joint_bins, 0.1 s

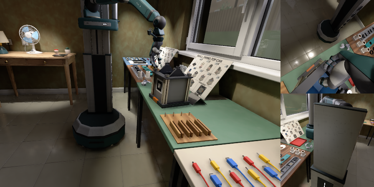R joints -45 78 47 54 -156, 562 459 937, 57 22 -79, -74 -28 -61, 32, tips 15 23 124, 24 70 125, 6 70 126. Torso joints 829. Base. Camera 1463 242 1095, -92 12 -36, 11 99 5

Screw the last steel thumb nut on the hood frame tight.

128 132 122 130 133 85 128 128 128 128 128 128 128 128 128 128 128 128 128
